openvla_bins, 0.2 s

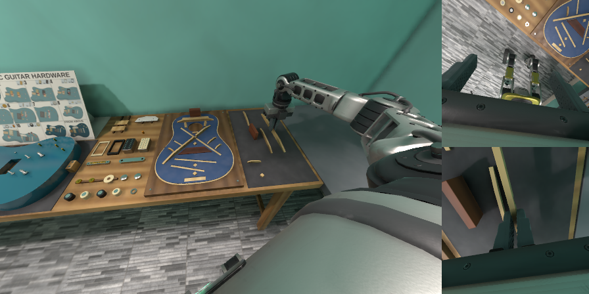R 239 -88 682, 0 69 73, 99 -12 11, 7. L -351 -146 132, 0 69 72, 86 -37 35, 110. Base. Head -31 46. Camera 492, 0 -69 -72

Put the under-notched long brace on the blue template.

93 123 116 129 116 113 0 128 128 128 128 128 128 255 128 128 128 128 128
